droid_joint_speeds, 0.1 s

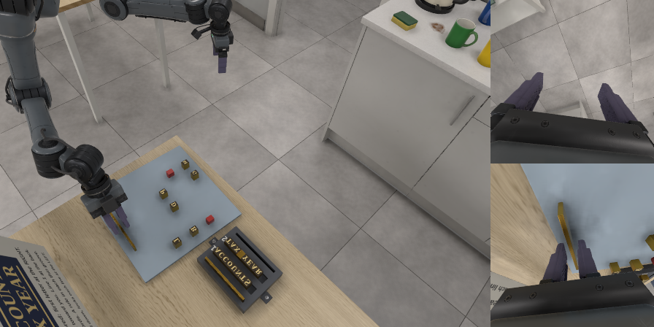R joints -15 -12 73 119 -51 -72 45, 162 -578 37, 19 -37 -91, 89 46 0, 22. L joints 27 -12 -22 72 1 -102 23, 545 18 75, 0 0 -100, 0 100 0, 94. Torso joints 527. Base. Camera 329 -1063 932, 19 56 -80, 97 -23 7

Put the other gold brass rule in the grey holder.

[0.00, 0.01, 0.00, -0.01, 0.01, -0.01, 0.00, 1.00, 0.00, 0.00, 0.00, 0.00, 0.00, 0.00, 0.00, 0.00, 0.000, 0.000, 0.000, 0.00]
